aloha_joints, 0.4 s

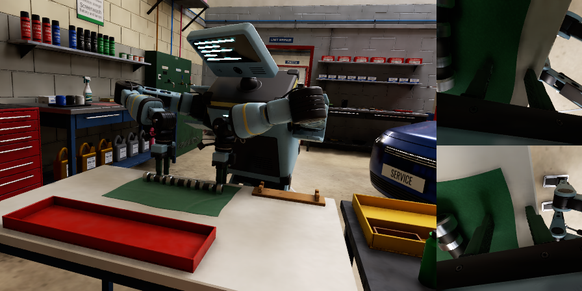R joints 142 60 -120 138 86 -74 159, 365 -246 13, 0 0 -100, -99 -13 -1, 48. L joints 135 9 -107 121 92 -71 28, 334 -8 13, -1 -1 -100, -99 -13 1, 48. Torso joints 308. Base. Camera 1301 417 354, -89 -41 -19, -43 90 6
[2.354, 0.162, -1.868, 2.118, 1.611, -1.236, 0.481, 0.43, 2.477, 1.042, -2.091, 2.402, 1.499, -1.287, 2.770, 0.43, 0.308, 0.000, 0.000, 0.000]

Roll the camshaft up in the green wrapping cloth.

[2.341, 0.182, -1.877, 2.082, 1.613, -1.235, 0.425, 0.07, 2.457, 1.013, -2.082, 2.340, 1.520, -1.276, 2.726, 0.07, 0.307, 0.000, 0.000, 0.000]
